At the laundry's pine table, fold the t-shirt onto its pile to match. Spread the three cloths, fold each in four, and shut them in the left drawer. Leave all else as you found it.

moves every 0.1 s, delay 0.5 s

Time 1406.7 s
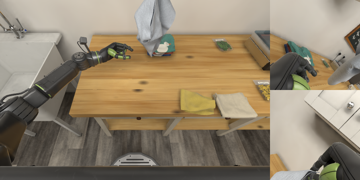C557 R516536362477586545454450573000t515538625i516553626m506545563r490543556l478542551e604535291 L495605366597511478478500402021t515478624i515428625m507457574r490460566l478461560e406597284 E500556

L521499494
L518500494
L513499495
L509499496
L504499497
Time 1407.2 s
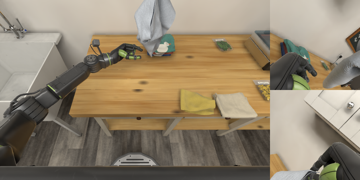C557 R516536362477586545454450573000t515538625i516553626m506545563r490543556l478542551e604535291 L507606367598509483483500402021t515478624i515428625m507457574r490460566l478461560e412599286 E500556

hold
hold
hold
hold
hold
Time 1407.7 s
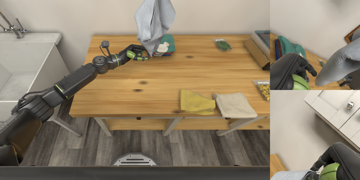C557 R516536362477586545454450573000t515538625i516553626m506545563r490543556l478542551e604535291 L516606365598509483483500402021t515478624i515428625m507457574r490460566l478461560e416600288 E500556

hold
L499499498
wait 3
L502499498t500495500i500504500
L503499498
L504499498t500495500i500504500
L505499498t500496500i500504500
L505499497t500496500i500504500
L504499497t500496500i500504500
Lt500496500i500504500
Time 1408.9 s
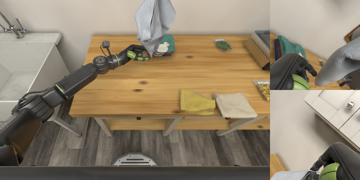C557 R516536362477586545454450573000t515538625i516553626m506545563r490543556l478542551e604535291 L516606365598509483483500402020t515477624i515429625m507457574r490460566l478461560e416600288 E500556

L501499498t500496500i501504500
Lt500496500i501505500
Lt500496500
Lt500496500i500504500
Lt500496500i500504500
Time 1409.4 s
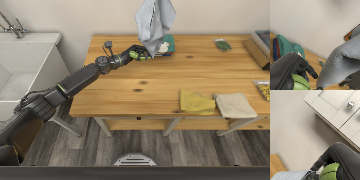C557 R516536362477586545454450573000t515538625i516553626m506545563r490543556l478542551e604535291 L519606364598509483483500402009t515470624i515435625m507457574r490460566l478461560e418600288 E500556

Lt499496500i500505500
Lt500495500i501505500
Lt500495500i501505500
Lt500494499i501506499
Lt500493499i501507498
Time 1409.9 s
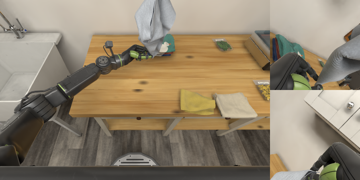C557 R516536362477586545454450573000t515538625i516553626m506545563r490543556l478542551e604535291 L519606364598509483483500402000t515464624i516441625m507457574r490460566l478461560e418600288 E500556

Lt500494499i500504499
Lt501490497i502511497m500500499r500500499l500500499
Lt502484494i503518494m500500497r500500497l501500497
Lt502479491i504522491
Lm500500497r500500497l501499497
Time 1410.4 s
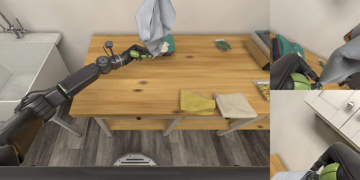C557 R516536362477586545454450573000t515538625i516553626m506545563r490543556l478542551e604535291 L519606364598509483483500402000t515461625i516445626m507457574r490460566l478461560e418600288 E500556

Lm500500497r500500497
Lm500500497r500500497l500500498
Lm500500497r500500497l500500498
Lm500500497l500500498
Lm500500497r500499497l500499498
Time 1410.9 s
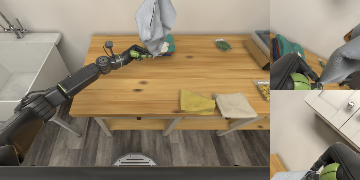C557 R516536362477586545454450573000t515538625i516553626m506545563r490543556l478542551e604535291 L519606364598509483483500402000t515461626i517447626m507457571r490460564l479461557e418600288 E500556

Lm500500497l500499498
Lr500499498l500499498
L499499498m500499498r500499498
R503501497499499501500 L495498498501500501500l500499499
R509501496499499503500 L490496499502500502500m500499499r499499499e499494504
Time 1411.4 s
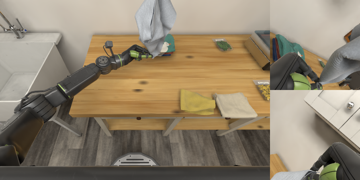C557 R516536362477586545454450573000t515538625i516553626m506545563r490543556l478542551e604535291 L519606364598509483483500402000t515461625i516447626m507456567r490460560l479460554e418600288 E500556

R517503495498498505500 L483492499504501504500r499498499
R523505494496497507500 L477488500506501507500
R528507493495497509500 L471486500507502509500r500499500
R529508492494496510500 L469483500507502509500
R529509493494496510500 L470481499508502509500
